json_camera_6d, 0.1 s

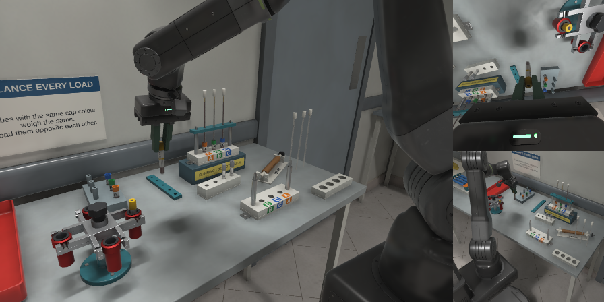R -154 -13 658, -19 81 55, -82 17 -54, 14. Camera 443, 3 -93 -36
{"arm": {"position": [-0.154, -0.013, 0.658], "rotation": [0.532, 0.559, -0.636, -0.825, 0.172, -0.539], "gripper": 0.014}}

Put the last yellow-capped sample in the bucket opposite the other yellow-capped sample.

{"arm": {"position": [-0.184, -0.004, 0.614], "rotation": [0.635, 0.535, -0.557, -0.738, 0.207, -0.642], "gripper": 0.009}}
